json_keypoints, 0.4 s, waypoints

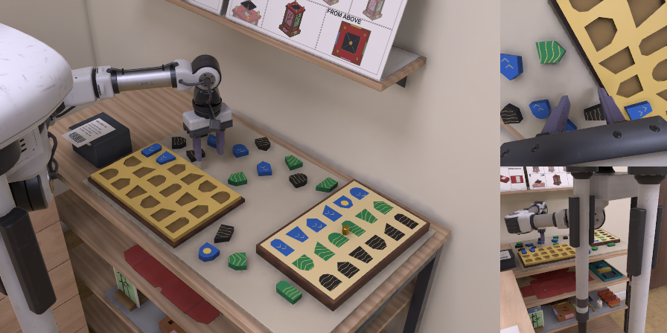R 760 -8 861, 0 0 -100, -87 50 1, 48. Base. Camera -192 -720 1722, 68 42 -61, 53 -85 1
{"arm": {"points": [760.9, -7.9, 980.5, 789.8, -24.4, 860.3, 730.8, 9.3, 860.7]}, "base": [0.0, 0.0, 0.000]}

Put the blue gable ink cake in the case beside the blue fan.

{"arm": {"points": [824.4, -130.6, 971.3, 845.9, -156.7, 851.2, 802.9, -104.1, 851.3]}, "base": [-0.2, 0.0, 0.000]}
